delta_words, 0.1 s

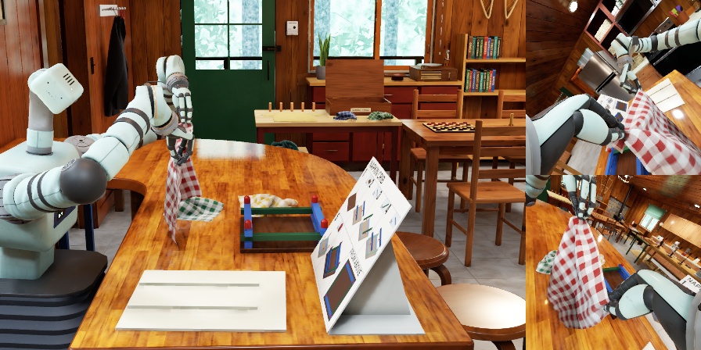R -212 372 1631, -15 95 27, 81 -3 58, 0, tips 12 37 103, 18 41 105, 3 39 105. L -216 306 1830, 15 93 -34, -41 37 83, 0, tips 12 -33 105, 18 -41 105, 4 -38 105. Base. Camera 1626, 0 24 97, 100 0 0

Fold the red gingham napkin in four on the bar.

R left 12 up 11 near 8 tipnear 4 cw 1 tipright 4t504524487i497480489m502491495 L left 9 down 9 away 2 tipaway 3 ccw 4 tipleft 1t504471485i497520489m501508495 B500500500
